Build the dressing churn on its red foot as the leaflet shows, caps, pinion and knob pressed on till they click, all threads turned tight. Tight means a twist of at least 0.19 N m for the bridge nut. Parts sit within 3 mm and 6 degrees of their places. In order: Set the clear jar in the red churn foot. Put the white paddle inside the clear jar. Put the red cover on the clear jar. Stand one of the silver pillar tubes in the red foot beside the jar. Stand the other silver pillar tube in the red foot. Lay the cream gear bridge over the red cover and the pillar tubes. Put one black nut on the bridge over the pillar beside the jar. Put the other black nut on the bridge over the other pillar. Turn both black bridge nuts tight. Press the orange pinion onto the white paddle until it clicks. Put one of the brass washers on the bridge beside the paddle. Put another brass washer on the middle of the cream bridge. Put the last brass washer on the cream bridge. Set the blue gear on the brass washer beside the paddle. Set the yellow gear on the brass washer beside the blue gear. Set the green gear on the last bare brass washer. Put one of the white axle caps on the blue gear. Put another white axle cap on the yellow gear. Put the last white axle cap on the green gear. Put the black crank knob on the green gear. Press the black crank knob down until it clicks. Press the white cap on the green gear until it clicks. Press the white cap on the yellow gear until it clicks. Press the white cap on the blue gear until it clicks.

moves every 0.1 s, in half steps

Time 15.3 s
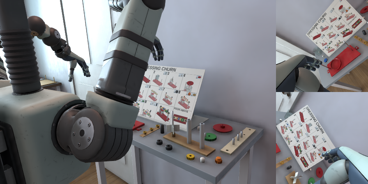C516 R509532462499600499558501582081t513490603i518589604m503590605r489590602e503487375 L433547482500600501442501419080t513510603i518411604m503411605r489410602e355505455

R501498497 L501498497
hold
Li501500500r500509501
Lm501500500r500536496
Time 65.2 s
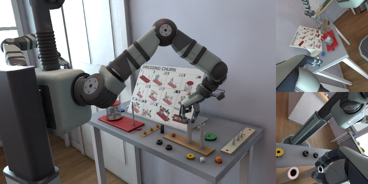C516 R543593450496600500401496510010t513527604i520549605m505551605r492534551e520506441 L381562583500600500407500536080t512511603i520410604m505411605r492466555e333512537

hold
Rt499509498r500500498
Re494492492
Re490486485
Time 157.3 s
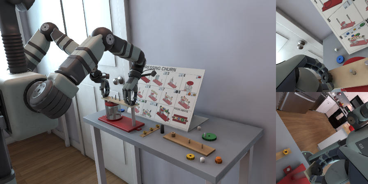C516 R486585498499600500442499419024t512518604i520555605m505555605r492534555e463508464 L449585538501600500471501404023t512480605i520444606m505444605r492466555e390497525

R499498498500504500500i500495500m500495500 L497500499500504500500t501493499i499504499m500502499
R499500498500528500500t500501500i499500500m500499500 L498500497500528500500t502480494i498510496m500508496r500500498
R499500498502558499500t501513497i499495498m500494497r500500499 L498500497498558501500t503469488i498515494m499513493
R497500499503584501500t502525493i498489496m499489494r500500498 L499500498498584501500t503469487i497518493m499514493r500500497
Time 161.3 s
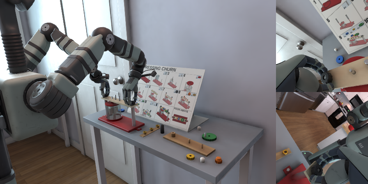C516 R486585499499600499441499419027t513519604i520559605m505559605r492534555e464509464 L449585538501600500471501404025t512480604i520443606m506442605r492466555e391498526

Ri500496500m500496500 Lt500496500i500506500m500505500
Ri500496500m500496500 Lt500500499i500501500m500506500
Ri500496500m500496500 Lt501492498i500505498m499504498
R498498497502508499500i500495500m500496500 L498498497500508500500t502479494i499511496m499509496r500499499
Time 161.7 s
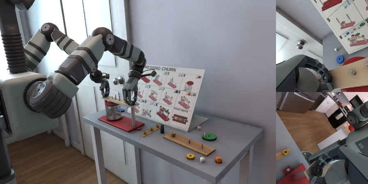C516 R486585498499600499441499419025t513517604i520555605m505555605r492534555e464509464 L449585538501600500471500404022t513480605i520445606m506445606r492466555e391498526

R498500497502536499500t500502500i499499500m499500500 L498498497500536500500t503469488i498516494m499513493r500500497
R497500499500566500500t501511498i499496498m500496498r500500499 L497498499500566500500
R497500499501590502500t502523494i498491496m499491495r500500497 L497498499498592501500t502472489r500500498
R497498499503604501500t503532488i498485494m499485493 L500498500498606501500t502477492i497513496m500511496r500500498
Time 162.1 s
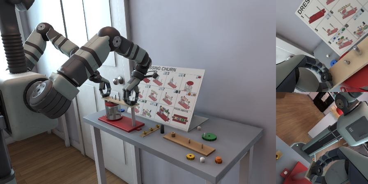C516 R486586498499600500412499452020t512520604i520552605m505554605r492534554e473509455 L449585538501600499433500426018t513477604i521446605m505445605r492466552e379497535

R497498499500608500500t504530488 L497498499500610500500t502476491i497514495m500512495r500500498
R496498498500608500500t504530488i497484494m500484493r500500498 L497498499500610500500t503471488i497515494m500513494r500500498
R498498497501608502500r500500498 L499500498498610501500t504469486i496517493m499515493r500500498
R498498497503610501500r500500498 L499498498499612498500t504467485i496517493m499516493r500500498
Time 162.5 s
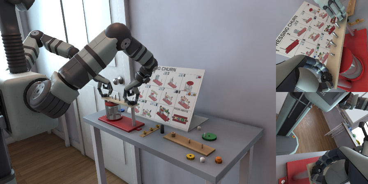C516 R486586498500600501405499531018t512522604i520552605m504553605r492534551e482507433 L449585538500600499400500498018t512477604i521447605m505446605r492466550e362506551

R498498497500610500500r500500498e511498401 L499498498499612498500r500499498
R498498497500612500500 L500498500500612500500i497518493
R498498497501612502500r500501498 L500498500498614501500
R498498497503612501500 L500498500498614501500
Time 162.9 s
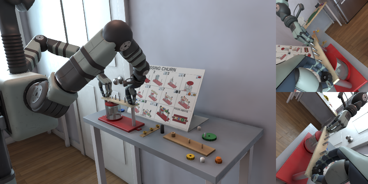C516 R485586499500600501460499592018t511522604i519552605m504554605r492534549e482505414 L449585538500600499431501573018t513477604i520446605m505446605r492465548e367511554

R498500497500610500500 L499498498500612500500r499499499
R498500497500610500500 L499498498500610500500
R498500497500610500500t506529488m500482491r500501499e464458555 L499498498501610502500
R497500495500606500500t505522492i498487495m500486494e473474575 L499498498501606502500t501475491i498515495m500512495
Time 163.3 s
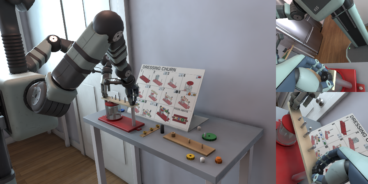C516 R486586499501600501540499592018t511523604i519553605m504554605r492535548e476498417 L449586538500600499507501600018t514476604i519445606m505445605r491464547e387512545

R497500495500592500500t501508498i500495498m501495498e469478588 L501498497501592502500t500491498i500505499m500504499
R497498495499570498500t499499500i500499500m501500500r500499501 L501498497501570502500t500501500i500499500m500501500
R495498496497514499500t498499500i500499500m501501500r500499501 L499498498503514501500m499500500
R495498496497456499500t499499500i499499500 L499496498503456501500t499501500m500500499
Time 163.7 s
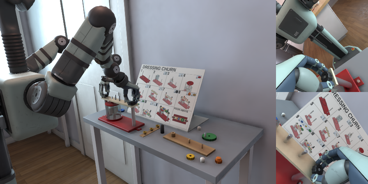C516 R486585499502600501578498563021t512522604i520555606m504556606r492535548e471494428 L449586538499600499553501585022t515478605i520443606m505444606r491464547e398513536

R497498495497420499500t499499500i499499499m500500499 L499496496501420502500i499500499m500500499
R496496498497404499500t499497500i499501499m500501499 L499494496501404502500t500503499i499498499m500498499
R494496499497394499500t500494500i499504499m500506499r500499502 L497494499500396500500t500506500i500494500m500494500r501501503
R494496499498388501500t501495500i500505499m501507499r500499504e540556459 L496494501502392499500t500507500i500494500m500494500r501501504e403502557
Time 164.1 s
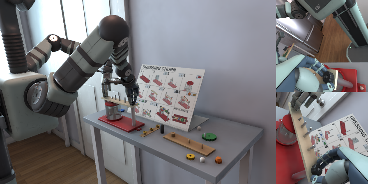C516 R486585498501600500530499595025t511520604i519558605m504558605r492535548e481503411 L450585538499600500495500600026t513481604i519442605m505442605r491464547e382511548

R497496499500386500500i500506499m501506499r500499505 L496498501500390500500t499505500i501496500r500501504
R500498500500388500500t501499501i501502500m501502500r500500505 L497498502500390500500t499501500r500501505
R500500500500388500500m500499501 L498498501502390499500r500501504
R499500498500386500500r500500502 L498498501502388499500r500501503
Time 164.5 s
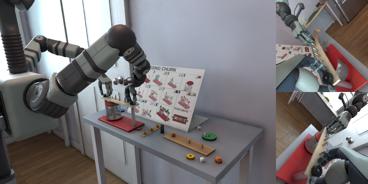C516 R486584498500600501440499580035t512516604i520563605m505564605r492534554e485509415 L449584538500600499417500555035t513485604i520437605m505437605r492466554e363511555

R498500497500386500500m500499500 L499500498502388499500t500499500r500500502
R496500498499388498500 L499498498502388499500e514468474
R499500498499392498500 L499498498502390499500
R499498498500392500500 L500498500502390499500
